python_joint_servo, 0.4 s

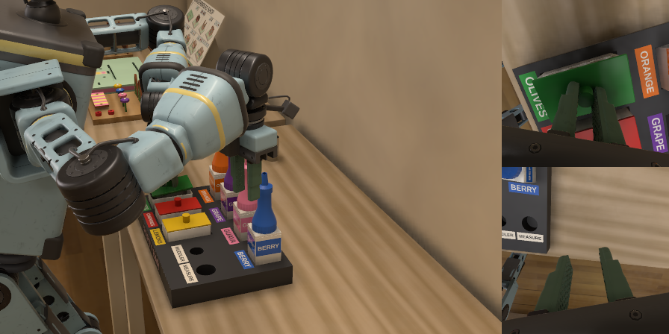R joints 115 85 -78 120 -80 107 16, 349 -433 293, 0 0 -100, 34 -94 0, 31. L joints 111 8 -110 120 81 -82 -6, 307 27 97, 10 16 -98, 87 -49 0, 16. Torso joints 474. Base. Camera 21 -1417 829, 29 85 -43, 95 -33 -1
right.servo_j([2.006, 1.486, -1.360, 2.087, -1.392, 1.859, 0.281])
right.gripper.move(0.031)
left.servo_j([1.937, 0.145, -1.926, 2.100, 1.420, -1.430, -0.111])
left.gripper.move(0.016)
torso.move(0.474)
base.move(0.000, 0.000, 0.000)

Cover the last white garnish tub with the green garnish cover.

left.servo_j([1.925, 0.131, -1.932, 2.094, 1.409, -1.428, -0.099])
left.gripper.move(0.011)
